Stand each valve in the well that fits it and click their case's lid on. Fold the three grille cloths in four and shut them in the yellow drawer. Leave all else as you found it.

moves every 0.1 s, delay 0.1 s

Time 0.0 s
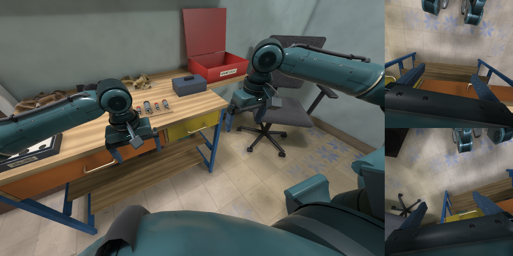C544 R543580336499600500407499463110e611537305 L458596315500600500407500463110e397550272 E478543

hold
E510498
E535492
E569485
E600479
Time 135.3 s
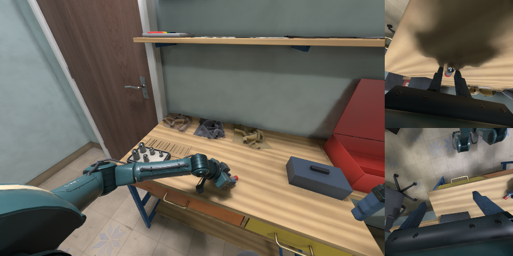C534 R601581278500600500406500535110e631539210 L541631339567571524466500594028e431589312 E520534

L503503501
hold
hold
hold
L500500500500500500494
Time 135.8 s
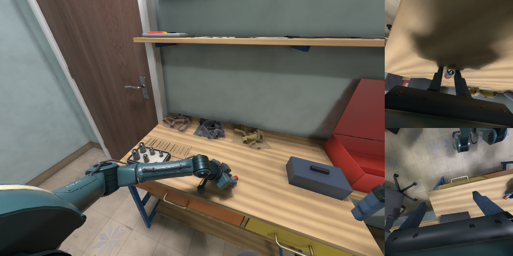C534 R601581278500600500406500535110e631539210 L542631339567570524466500594028e432590312 E520534

hold
L500500500500500500494
hold
L500500500500500500494
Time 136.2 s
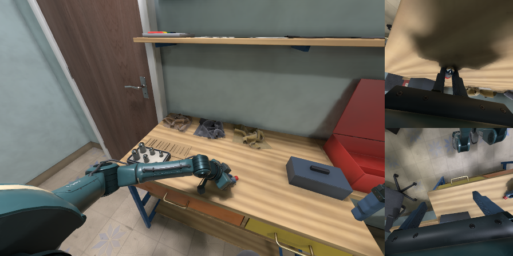C534 R601581278500600500406500535110e631539210 L542631339567570524466500594017e432590312 E520534

hold
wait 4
L500499500
L500498500
L500495500
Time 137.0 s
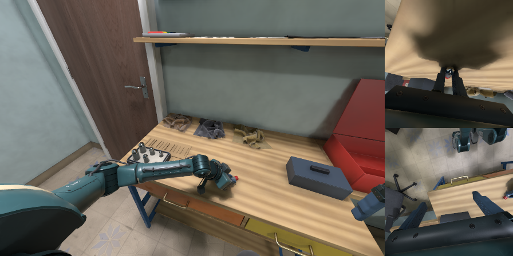C534 R601581278500600500406500535110e631539210 L542631339567570524466500594017e431590312 E520534

L499492500
L499488500
L499484500
L496481499502501501500
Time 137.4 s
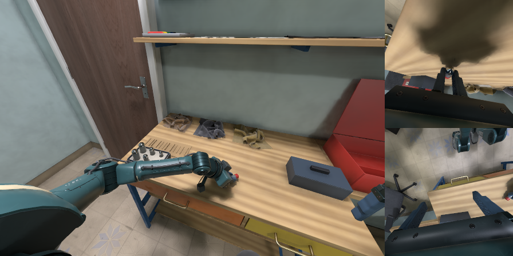C534 R601581278500600500406500535110e631539210 L542626339567570524466500594017e431588313 E520534

L493481500505503502500e493487507
L489484502508505504500
L484488503510507505500
L481491504512509506500
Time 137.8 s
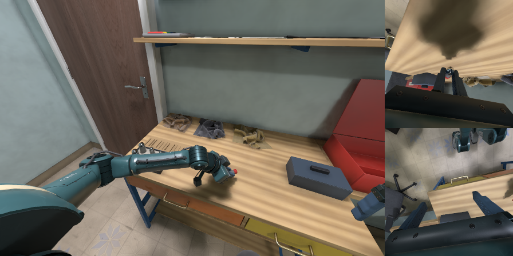C534 R601581278500600500406499535110e631539210 L537619339565571528473488595017e426583315 E520534

L480492505514510506500
L479493505514510507500
L479494505514509507500
L479494505514509508500
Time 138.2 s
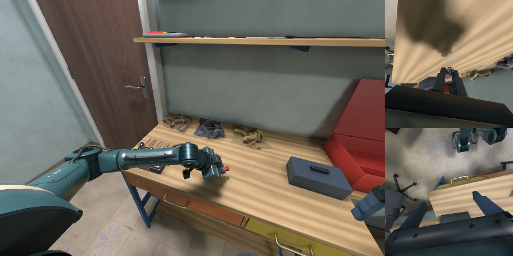C534 R601581278500600500406499535110e631539210 L528616342562571533489466593017e419577315 E520534

L479494505514510508500
L479494505513510508500
L478495505513510509500
L478494505513510509500
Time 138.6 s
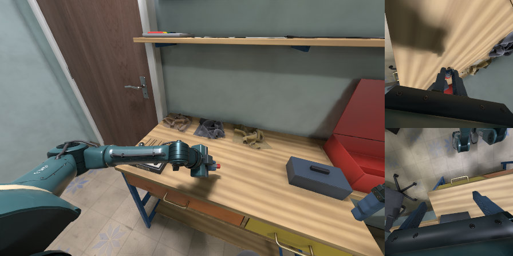C534 R601581278500600500406499535110e631539210 L518613344559571539508447584017e411571315 E520534

L479495505513510509500
L479495505513509510500
L479495505513509510500
L478496505512510510500
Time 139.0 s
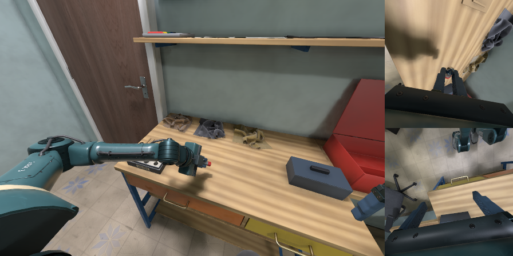C534 R601581278500600500406499535110e631539210 L509611346555571545528434570017e404566313 E520534

L478496505512510511500
L478497504512510511500
L479496505511509511500
L478497505511509511500
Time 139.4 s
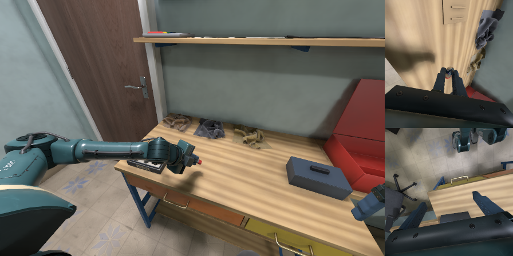C534 R601581278500600500406499535110e631539210 L500610348550571549549430552017e398561310 E520534

L478497505511510512500
L478498505511510512500
L479498504510510512500
L479498505510510512500
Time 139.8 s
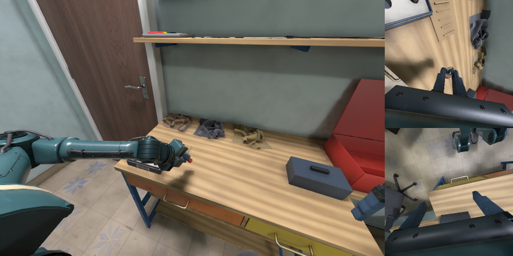C534 R601581278500600500406500535110e631539210 L490608350546571554567433531017e392557306 E520534

L478499505510509513500
L478499505510509513500
L478499504509510513500
L478500504508510513500
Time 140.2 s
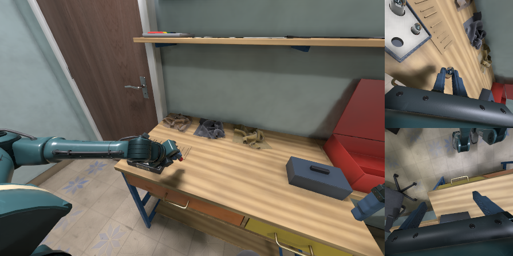C534 R601581278500600500406499535110e631539210 L481608352540571558582444511017e387553301 E520534

L478500505508509513500
L478500505509509514500
L478500504508510514500
L478500504507510514500
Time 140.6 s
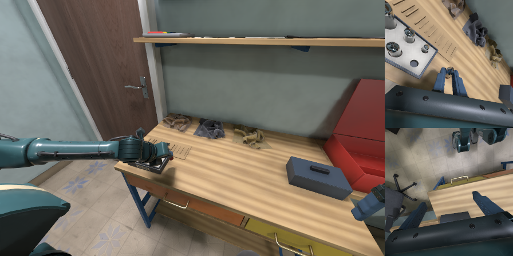C534 R601581278500600500406499535110e631539210 L471608354534571561592462492017e383550296 E520534

L478500505507510514500
L478501505507509514500
L479501504507509514500
L480502504506509514500
